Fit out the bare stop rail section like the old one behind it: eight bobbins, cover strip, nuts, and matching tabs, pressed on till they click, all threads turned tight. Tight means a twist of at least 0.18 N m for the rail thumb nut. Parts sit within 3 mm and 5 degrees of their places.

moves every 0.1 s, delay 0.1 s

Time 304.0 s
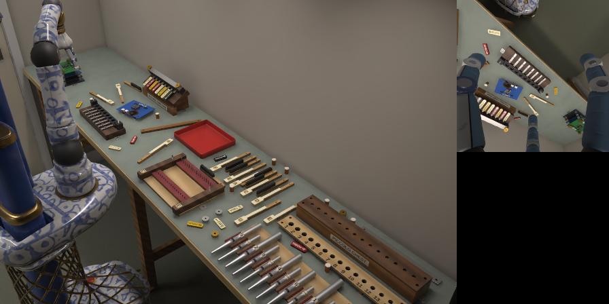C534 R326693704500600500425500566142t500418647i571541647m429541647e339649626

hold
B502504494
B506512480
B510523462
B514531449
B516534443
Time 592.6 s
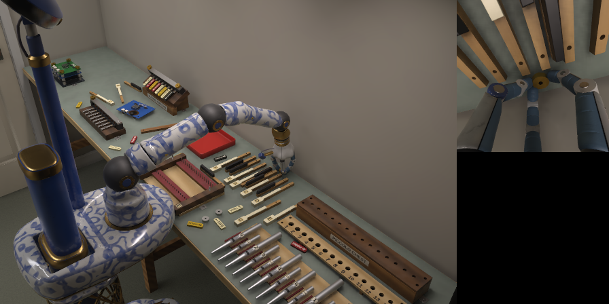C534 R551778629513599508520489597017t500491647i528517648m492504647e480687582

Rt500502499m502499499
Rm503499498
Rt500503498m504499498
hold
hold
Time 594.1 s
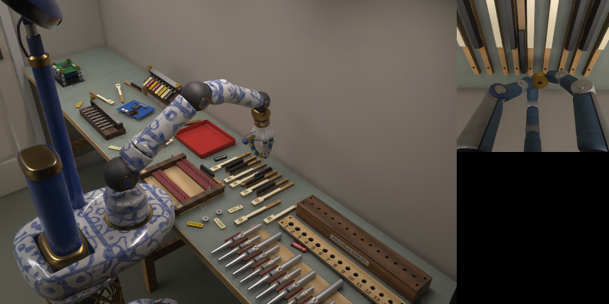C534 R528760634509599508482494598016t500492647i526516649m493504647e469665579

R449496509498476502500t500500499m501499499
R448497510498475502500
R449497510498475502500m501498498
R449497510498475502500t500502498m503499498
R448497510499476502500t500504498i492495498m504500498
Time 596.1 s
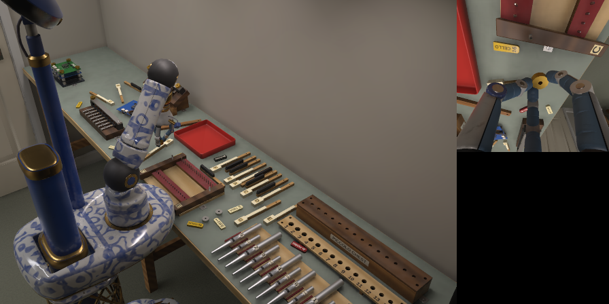C534 R425754655487599505406490468016t500492646i526517650m493504646e444649585

hold
hold
B500501500
B499505500
B499511500
B498517500
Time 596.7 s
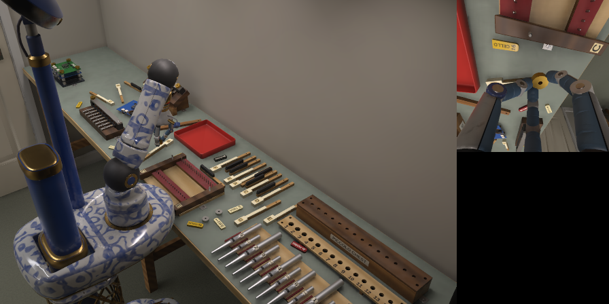C534 R424754656487599505406489468016t500492646i526517650m493504646e443649585

B497522500
B497526500
B496530500
B495535500
B495539501
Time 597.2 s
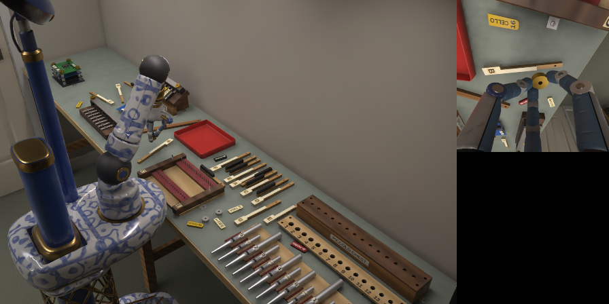C534 R415754665487599505406489468016t500492646i526517650m493504646e435649595

B495541501
B495542500
B495545500
B494546500
B494545500
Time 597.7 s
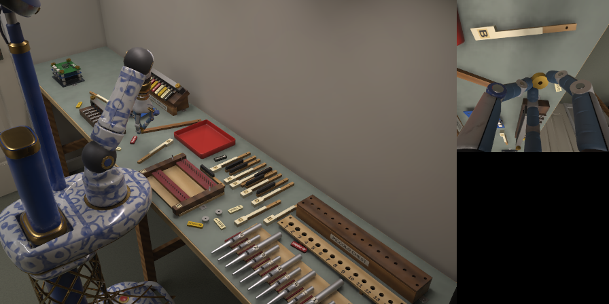C534 R399754682487599505406489468016t500492646i526517650m493504646e419649612

B494545500
B495544501
B495542501
B495540500
B495536500
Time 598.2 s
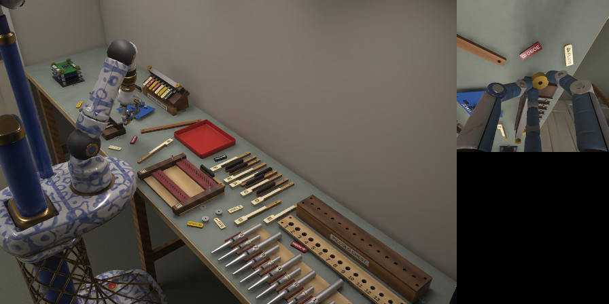C534 R382754701487599505406489467016t500492646i526517650m493504646e402649630

B496532500
B497528500
B497523500
B497518500
B498513500
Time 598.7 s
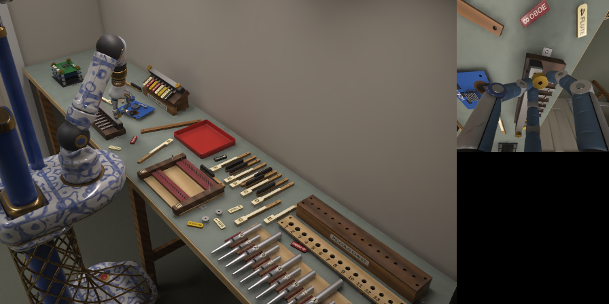C534 R370754713487599505406489467016t500492646i526517650m493504646e390649642

B499507500
hold
hold
hold
hold
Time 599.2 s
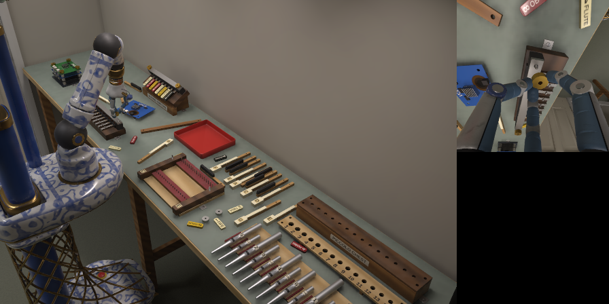C534 R368754716487599505406489467016t500492646i526517650m493504646e387649645

R502505500
R503509499
R502507500
hold
hold
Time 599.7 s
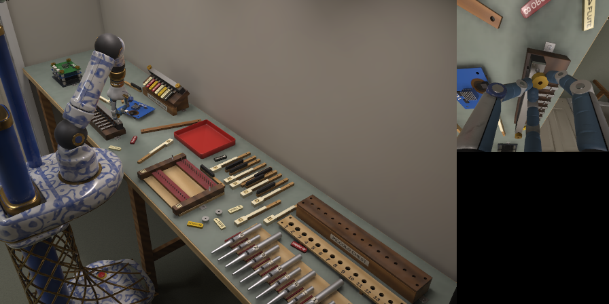C534 R369757716487599505406489467016t500492646i526517650m493504646e388650646

hold
R500500500499500500500
R501501500497500501500
R501501500495500502500
R501501500495500503500
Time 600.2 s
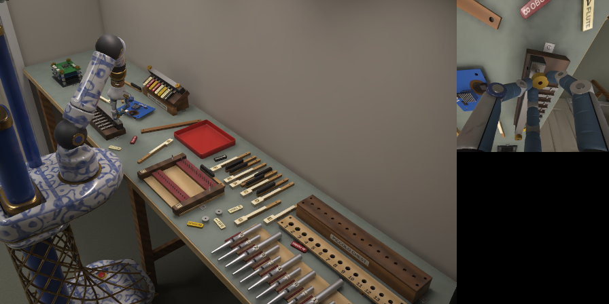C534 R369757716486599502406487468016t500492646i526517650m493504646e389651647

R501502500496500502500
R501503500
R500503500
R500504500
R500504500
